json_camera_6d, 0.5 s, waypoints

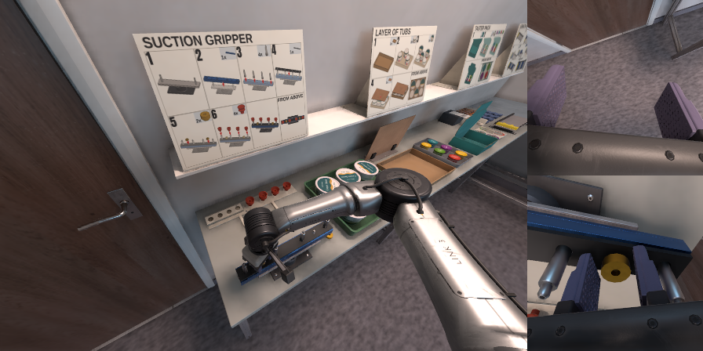R -8 253 529, 0 75 67, -63 52 -58, 37. L -472 299 70, -21 20 96, 97 12 19, 94. Base. Head -24 42. Camera 639, 0 -75 -67
{"right": {"position": [-0.008, 0.253, 0.529], "rotation": [0.777, 0.422, -0.468, -0.630, 0.515, -0.581], "gripper": 0.037}, "left": {"position": [-0.472, 0.299, 0.070], "rotation": [0.079, -0.972, 0.220, 0.974, 0.122, 0.190], "gripper": 0.094}, "base": [0.000, 0.000, 0.000], "head": [-0.418, 0.729]}

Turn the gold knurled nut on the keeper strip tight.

{"right": {"position": [-0.008, 0.252, 0.528], "rotation": [1.000, 0.019, -0.013, -0.022, 0.666, -0.745], "gripper": 0.002}, "left": {"position": [-0.471, 0.299, 0.070], "rotation": [0.079, -0.972, 0.220, 0.974, 0.122, 0.190], "gripper": 0.094}, "base": [0.000, 0.000, 0.000], "head": [-0.416, 0.730]}
